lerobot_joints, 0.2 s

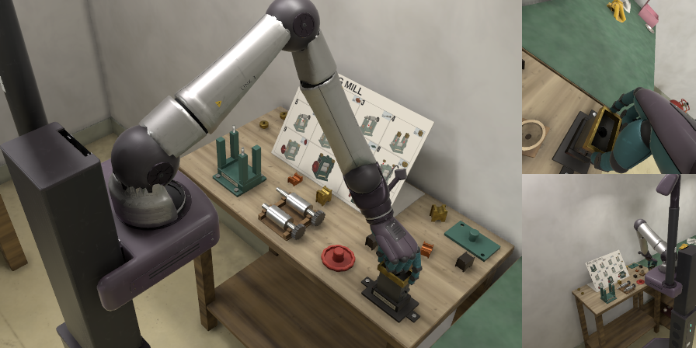R joints 7 63 -22 100 -61 18 133, 463 -294 108, 0 0 -100, -1 -100 0, 44, tips 15 8 124, 15 88 126, 6 45 62, -10 43 56, -22 42 51. Torso joints 869. Base. Camera -314 -701 1085, 52 56 -65, 73 -68 0
{"j1.pos": 7.1, "j2.pos": 62.5, "j3.pos": -22.3, "j4.pos": 99.6, "j5.pos": -61.1, "j6.pos": 18.0, "j7.pos": 133.1, "grip.pos": 46, "thumb_x.pos": 14.9, "thumb_y.pos": 7.8, "thumb_z.pos": 124.4, "index_x.pos": 14.8, "index_y.pos": 88.2, "index_z.pos": 125.7, "middle_x.pos": 6.3, "middle_y.pos": 45.3, "middle_z.pos": 62.4, "ring_x.pos": -10.1, "ring_y.pos": 42.8, "ring_z.pos": 55.9, "little_x.pos": -21.8, "little_y.pos": 41.7, "little_z.pos": 51.1, "t1.pos": 869.2, "forward.pos": 0.0, "left.pos": 0.0, "turn_left.pos": 0.0}

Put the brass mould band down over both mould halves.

{"j1.pos": 6.7, "j2.pos": 63.7, "j3.pos": -22.8, "j4.pos": 99.2, "j5.pos": -61.2, "j6.pos": 17.4, "j7.pos": 134.0, "grip.pos": 30, "thumb_x.pos": 15.9, "thumb_y.pos": 27.2, "thumb_z.pos": 122.6, "index_x.pos": 16.0, "index_y.pos": 69.2, "index_z.pos": 124.6, "middle_x.pos": 6.3, "middle_y.pos": 45.4, "middle_z.pos": 62.3, "ring_x.pos": -10.5, "ring_y.pos": 42.2, "ring_z.pos": 56.4, "little_x.pos": -21.2, "little_y.pos": 40.8, "little_z.pos": 51.9, "t1.pos": 869.2, "forward.pos": -0.2, "left.pos": -0.2, "turn_left.pos": 0.0}
